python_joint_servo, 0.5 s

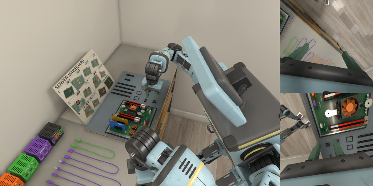R joints 115 78 -72 133 -81 101 -5, 361 -339 123, 0 0 -100, 87 -49 0, 39. L joints 155 33 -102 83 119 -101 50, 526 200 299, 0 0 -100, 0 100 0, 110. Torso joints 377. Base. Camera 585 462 947, -14 -71 -69, -98 18 0
right.servo_j([2.010, 1.361, -1.262, 2.324, -1.417, 1.756, -0.083])
right.gripper.move(0.039)
left.servo_j([2.703, 0.581, -1.789, 1.456, 2.069, -1.764, 0.867])
left.gripper.move(0.110)
torso.move(0.377)
base.move(0.000, 0.000, 0.000)

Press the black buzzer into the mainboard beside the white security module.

right.servo_j([1.997, 1.653, -1.186, 2.180, -1.390, 1.817, -0.507])
right.gripper.move(0.059)
left.servo_j([2.702, 0.581, -1.789, 1.455, 2.069, -1.764, 0.866])
